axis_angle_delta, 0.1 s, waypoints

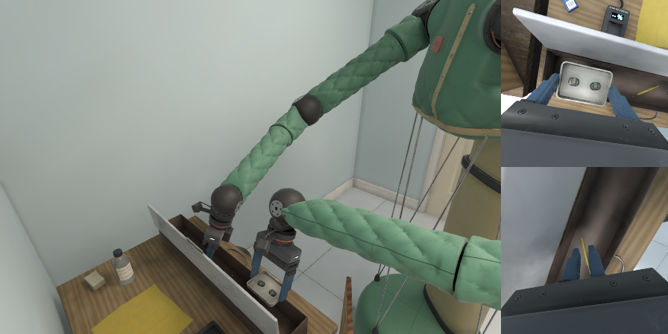R 874 257 843, 34 0 -94, -16 -99 -6, 16. L 690 427 900, 25 25 -93, 71 -70 0, 89. Camera 674 935 1487, 7 -89 -45, -100 -5 -6

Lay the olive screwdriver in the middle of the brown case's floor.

right position: 1.4 -5.4 4.2; rotation: -0.67 0.06 -0.74 0.4
left position: 3.4 -3.3 -0.6; rotation: -0.18 -0.54 0.82 0.9; gripper: 8.2
